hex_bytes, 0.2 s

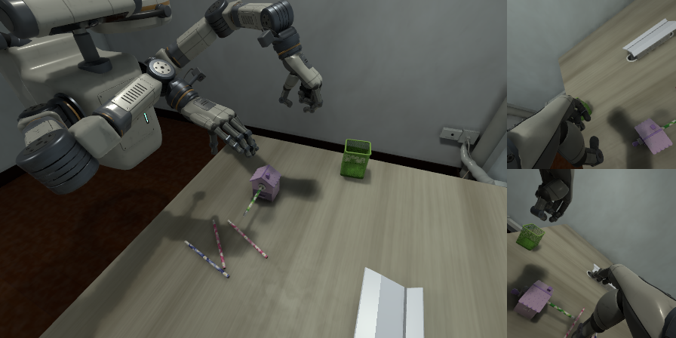R -69 338 487, 26 95 -16, 85 -31 -42, 96, tips 15 -12 123, 21 106 124, 4 106 125, -13 107 122, -28 104 102. L 99 312 612, -19 98 0, -89 -17 42, 18, tips 17 -23 107, 17 -69 108, 6 -43 75, -10 -40 67, -21 -39 59. Camera 547, -4 64 77, 100 6 0

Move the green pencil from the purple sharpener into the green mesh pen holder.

A357788A07037F2803000800800800800800800800800800800800800800800800800800800800800800D2C7F58107FB7F98207FD800800800800800800800800800
